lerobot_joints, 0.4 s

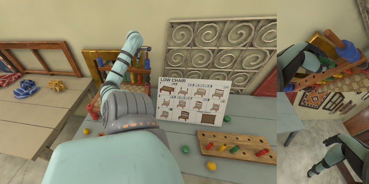R joints 58 -4 22 107 60 -164 63, 534 -211 399, -1 0 -100, 100 0 -1, 81, tips 13 -10 103, 18 89 104, 3 90 105. L joints -22 53 70 95 68 -117 69, 119 775 334, -2 2 -100, -12 -99 -2, 13, tips 12 -27 104, 20 -53 105, 5 -52 106. Torso joints 298. Base. Head 81 43. Camera 41 85 711, 6 72 -69, 99 -15 -7
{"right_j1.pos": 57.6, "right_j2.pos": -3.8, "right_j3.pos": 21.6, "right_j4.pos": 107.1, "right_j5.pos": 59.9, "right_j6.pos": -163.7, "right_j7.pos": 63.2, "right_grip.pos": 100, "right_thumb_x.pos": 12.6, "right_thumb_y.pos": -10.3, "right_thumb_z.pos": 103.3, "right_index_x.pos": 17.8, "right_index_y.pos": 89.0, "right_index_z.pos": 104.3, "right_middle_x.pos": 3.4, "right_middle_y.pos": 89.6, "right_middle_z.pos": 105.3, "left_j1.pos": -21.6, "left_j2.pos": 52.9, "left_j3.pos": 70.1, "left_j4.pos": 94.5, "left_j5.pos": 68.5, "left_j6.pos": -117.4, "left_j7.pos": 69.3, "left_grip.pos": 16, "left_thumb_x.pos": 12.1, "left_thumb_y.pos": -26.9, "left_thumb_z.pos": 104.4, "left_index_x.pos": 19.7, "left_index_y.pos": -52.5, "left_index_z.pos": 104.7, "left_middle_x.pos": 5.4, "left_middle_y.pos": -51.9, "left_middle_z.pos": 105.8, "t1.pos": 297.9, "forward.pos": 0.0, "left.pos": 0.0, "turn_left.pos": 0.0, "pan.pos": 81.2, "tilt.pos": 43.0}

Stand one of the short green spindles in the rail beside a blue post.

{"right_j1.pos": 57.6, "right_j2.pos": -3.8, "right_j3.pos": 21.6, "right_j4.pos": 107.1, "right_j5.pos": 59.9, "right_j6.pos": -163.7, "right_j7.pos": 63.2, "right_grip.pos": 100, "right_thumb_x.pos": 12.6, "right_thumb_y.pos": -10.3, "right_thumb_z.pos": 103.3, "right_index_x.pos": 17.8, "right_index_y.pos": 89.0, "right_index_z.pos": 104.3, "right_middle_x.pos": 3.4, "right_middle_y.pos": 89.6, "right_middle_z.pos": 105.3, "left_j1.pos": -21.6, "left_j2.pos": 51.7, "left_j3.pos": 69.2, "left_j4.pos": 94.5, "left_j5.pos": 66.9, "left_j6.pos": -115.3, "left_j7.pos": 68.3, "left_grip.pos": 0, "left_thumb_x.pos": 12.7, "left_thumb_y.pos": -40.0, "left_thumb_z.pos": 100.4, "left_index_x.pos": 18.8, "left_index_y.pos": -46.7, "left_index_z.pos": 102.9, "left_middle_x.pos": 4.9, "left_middle_y.pos": -44.2, "left_middle_z.pos": 102.6, "t1.pos": 297.9, "forward.pos": -0.2, "left.pos": 0.1, "turn_left.pos": 0.0, "pan.pos": 81.1, "tilt.pos": 43.0}
